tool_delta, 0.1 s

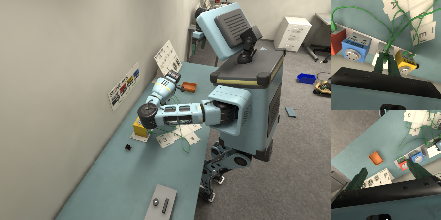R 218 476 1079, 0 100 0, -62 0 -79, 110. L -7 735 844, -26 97 4, -16 -1 -99, 14. Base. Camera 914, 0 69 73, 100 0 0

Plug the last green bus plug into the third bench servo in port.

R500500500 L523441539503501510486 B500500500
